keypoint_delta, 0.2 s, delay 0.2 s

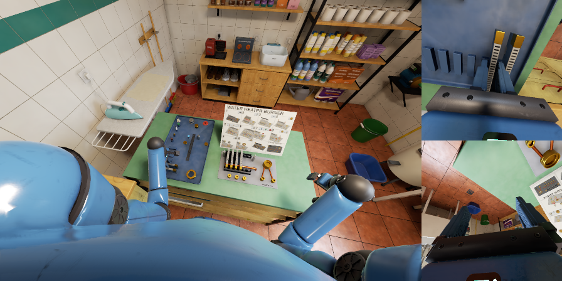R 481 611 185, 30 90 31, -70 -1 71, 94. L -271 801 376, 0 100 0, -18 0 -98, 20. Base. Camera 1718, 0 82 57, 100 0 0

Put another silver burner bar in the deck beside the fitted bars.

R500500500 L500503500504499520496499481 B500500500
